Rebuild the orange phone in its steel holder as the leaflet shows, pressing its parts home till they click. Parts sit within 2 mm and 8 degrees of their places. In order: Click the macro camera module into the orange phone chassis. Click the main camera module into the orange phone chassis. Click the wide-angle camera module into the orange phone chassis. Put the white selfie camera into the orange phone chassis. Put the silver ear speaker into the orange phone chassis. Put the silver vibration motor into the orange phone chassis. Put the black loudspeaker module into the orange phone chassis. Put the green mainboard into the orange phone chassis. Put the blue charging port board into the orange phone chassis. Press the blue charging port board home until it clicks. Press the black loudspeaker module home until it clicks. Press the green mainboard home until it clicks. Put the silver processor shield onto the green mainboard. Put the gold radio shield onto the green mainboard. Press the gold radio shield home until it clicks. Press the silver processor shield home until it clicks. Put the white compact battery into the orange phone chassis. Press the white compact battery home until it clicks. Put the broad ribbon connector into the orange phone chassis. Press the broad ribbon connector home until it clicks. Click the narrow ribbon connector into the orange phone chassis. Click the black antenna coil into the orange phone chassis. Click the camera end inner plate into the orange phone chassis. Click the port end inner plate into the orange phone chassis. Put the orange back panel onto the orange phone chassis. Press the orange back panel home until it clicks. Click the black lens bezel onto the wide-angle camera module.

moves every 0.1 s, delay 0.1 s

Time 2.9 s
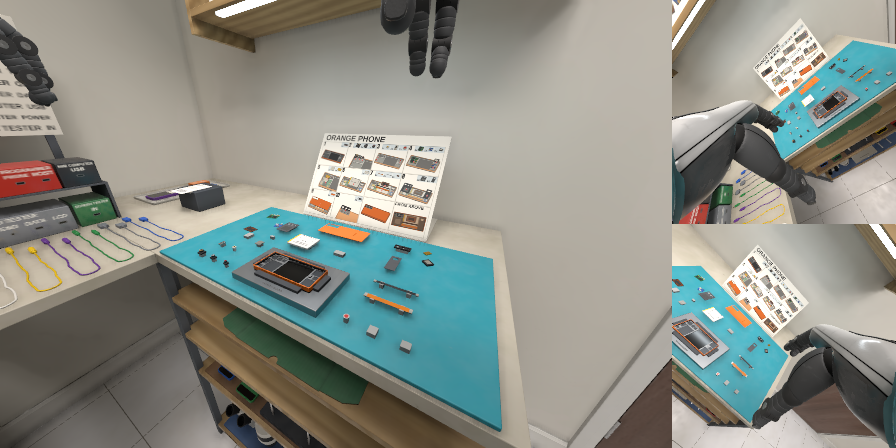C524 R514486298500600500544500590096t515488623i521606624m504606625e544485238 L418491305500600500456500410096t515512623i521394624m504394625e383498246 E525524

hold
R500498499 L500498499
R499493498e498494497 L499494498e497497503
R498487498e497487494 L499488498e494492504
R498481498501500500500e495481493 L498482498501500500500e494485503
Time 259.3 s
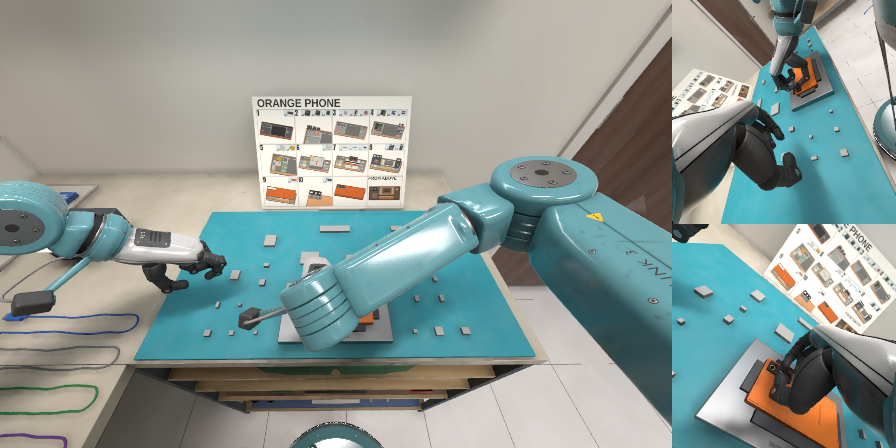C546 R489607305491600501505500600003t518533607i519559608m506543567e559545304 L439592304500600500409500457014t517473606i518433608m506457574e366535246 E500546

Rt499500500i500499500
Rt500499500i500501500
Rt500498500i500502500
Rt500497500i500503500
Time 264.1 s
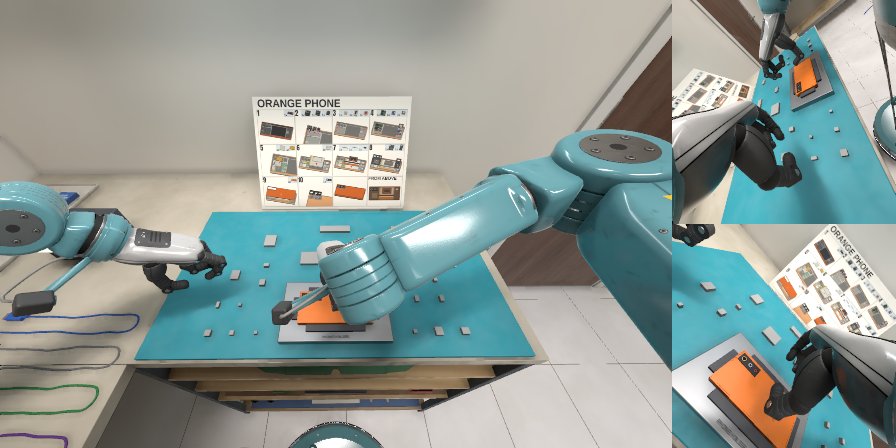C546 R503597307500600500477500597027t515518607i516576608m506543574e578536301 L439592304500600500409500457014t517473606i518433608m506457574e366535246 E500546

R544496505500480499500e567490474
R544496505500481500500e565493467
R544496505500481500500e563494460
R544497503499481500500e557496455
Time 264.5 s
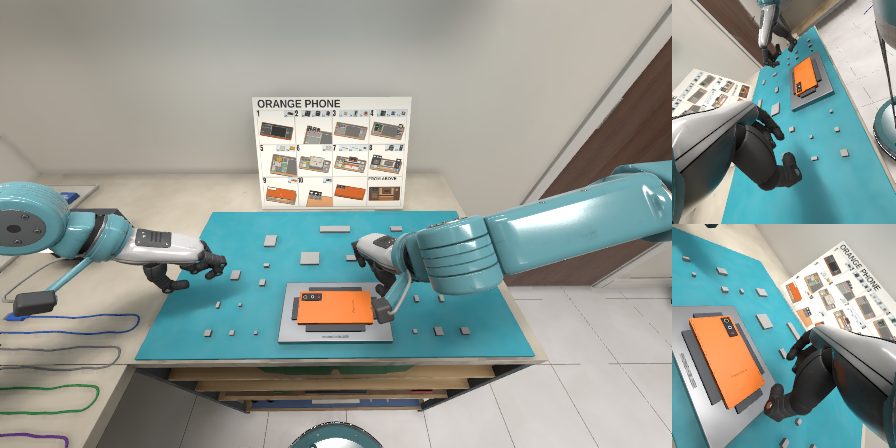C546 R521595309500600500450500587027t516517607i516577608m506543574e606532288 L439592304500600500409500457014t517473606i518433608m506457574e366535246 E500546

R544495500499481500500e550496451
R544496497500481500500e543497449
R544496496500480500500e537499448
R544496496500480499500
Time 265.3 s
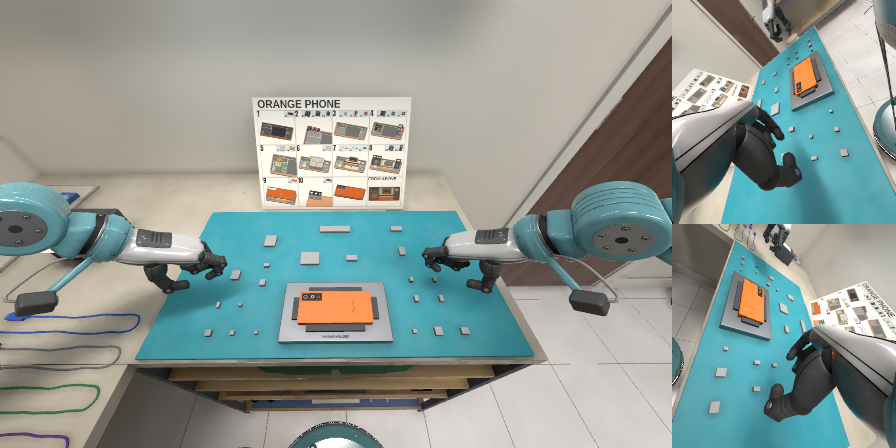C546 R557592306499600500413499548027t516517607i516577608m506543574e633535249 L439592305500600500409500457014t517473606i518433608m506457574e366535246 E500546

R516499498
hold
hold
R500500500500499500500
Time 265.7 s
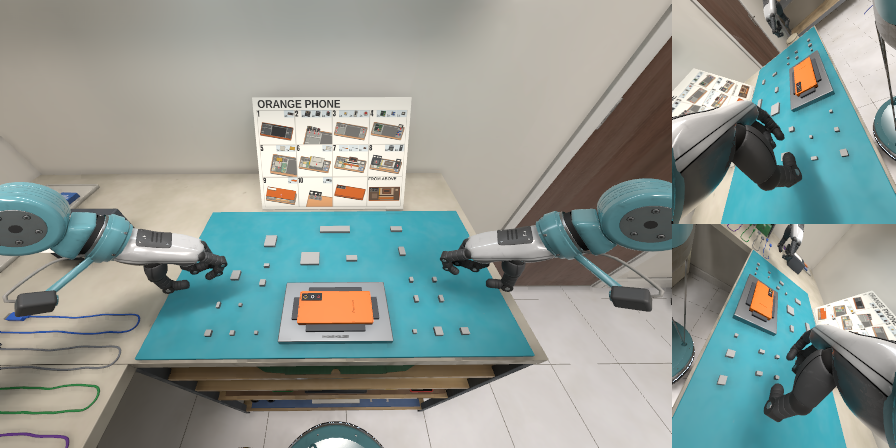C546 R561592305500600500410500543027t516517607i516577608m506543574e634536246 L439592305500600500410500457014t517473606i518433608m506457574e366535246 E500546

hold
hold
hold
hold
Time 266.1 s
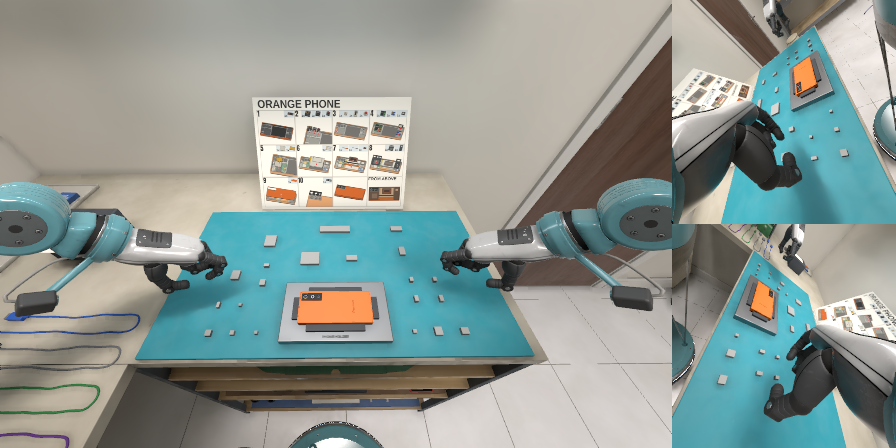C546 R561592305500600500409500542027t516517607i516577608m506543574e634536246 L439592305500600500409500457014t517473606i518433608m506457574e366535246 E500546

hold
hold
hold
hold
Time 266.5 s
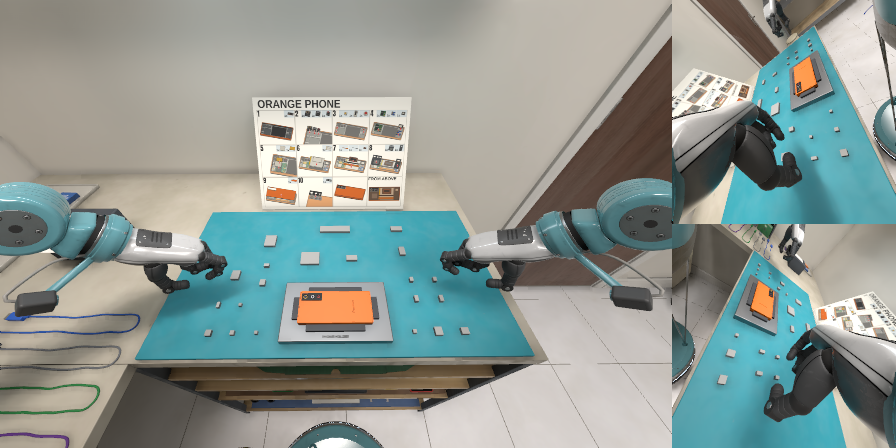C546 R561592305500600500409500542027t516517607i516577608m506543574e633536246 L439592305500600500409500457014t517473606i518433608m506457574e366535246 E500546

hold
hold
hold
hold
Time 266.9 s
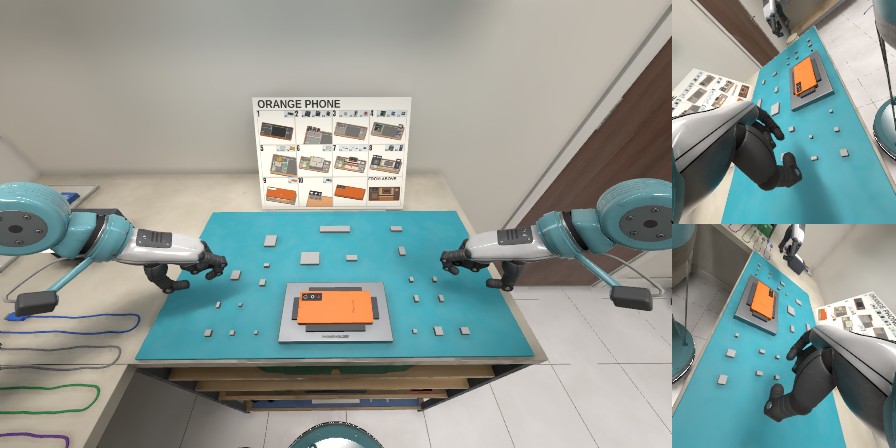C546 R561592305500600500409500542027t516517607i516577608m506543574e633536246 L439592305500600500409500457014t517473606i518433608m506457574e366535246 E500546

done
